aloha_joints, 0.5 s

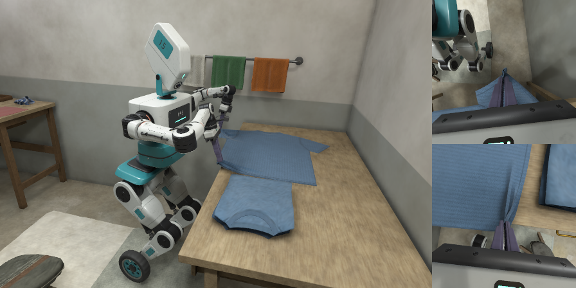R joints 92 16 -80 120 -100 99 -89, 376 -3 845, 30 5 -95, 18 -98 0, 4. L joints 100 106 -81 133 -70 115 -138, 192 417 855, -21 -4 -98, -19 98 0, 4. Torso joints 207. Base. Camera 844 -1149 1432, -37 85 -38, 91 41 3
[1.744, 1.856, -1.407, 2.319, -1.230, 2.011, -2.416, 0.03, 1.614, 0.283, -1.401, 2.089, -1.753, 1.724, -1.553, 0.03, 0.207, 0.000, 0.000, 0.000]

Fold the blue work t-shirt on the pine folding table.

[1.574, 1.835, -1.196, 2.282, -1.183, 2.005, -2.424, 0.02, 1.607, 0.286, -1.378, 2.051, -1.724, 1.729, -1.591, 0.05, 0.209, 0.000, 0.000, 0.000]
